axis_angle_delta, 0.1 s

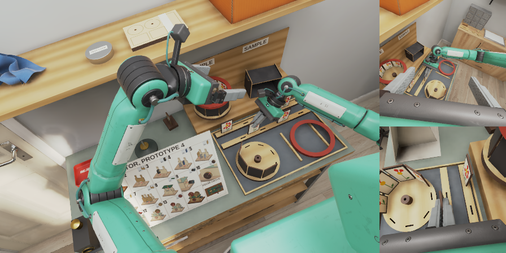R 579 -167 112, -4 63 -78, 100 6 0, 3. L 471 24 555, 20 -81 -56, -95 -30 9, 110. Base. Camera 112 181 958, 56 -10 -82, -35 -93 -13

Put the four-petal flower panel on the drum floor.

right position: -2.3 3.1 -0.3; rotation: 0.47 -0.25 0.85 0.7; gripper: 0.0
left position: 0.0 0.0 0.0
base: 0.0 0.0 0.0
